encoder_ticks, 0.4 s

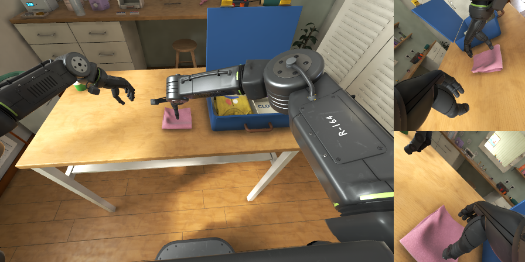R joints 95 4 -118 73 62 -53 83, 626 40 62, 2 1 -100, 100 5 2, 72, tips 12 -3 105, 18 81 105, 3 81 105, -11 82 102, -23 82 89. L joints 81 44 -83 68 103 -56 -34, 640 230 110, 0 -1 -100, -62 78 -1, 22, tips 12 -22 105, 18 -56 106, 3 -56 105, -11 -57 102, -23 -59 92. Torso joints 676. Base. Camera 130 -4 540, 62 -5 -79, -8 -100 0
3131,2099,709,2873,2749,1444,2998,72,12,-3,105,18,81,105,3,81,105,-11,82,102,-23,82,89,2967,2552,1106,2825,3226,1413,1661,22,12,-22,105,18,-56,106,3,-56,105,-11,-57,102,-23,-59,92,676,0,0,2048

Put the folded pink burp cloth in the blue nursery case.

3111,2067,711,2856,2732,1392,3065,80,12,-9,104,18,88,104,3,88,105,-11,88,102,-24,87,86,2966,2551,1105,2825,3225,1414,1661,22,12,-22,105,18,-55,106,3,-56,105,-11,-57,102,-23,-58,92,677,0,0,2048
